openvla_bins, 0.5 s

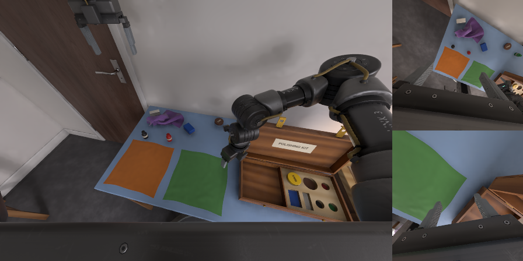R 156 133 592, 0 62 78, 82 -45 35, 77. L -266 -265 430, 0 62 78, 100 0 0, 110. Base. Head 0 52. Camera 642, 0 -62 -78

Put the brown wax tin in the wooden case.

95 80 156 131 139 146 178 128 128 128 128 128 128 255 128 128 128 128 128
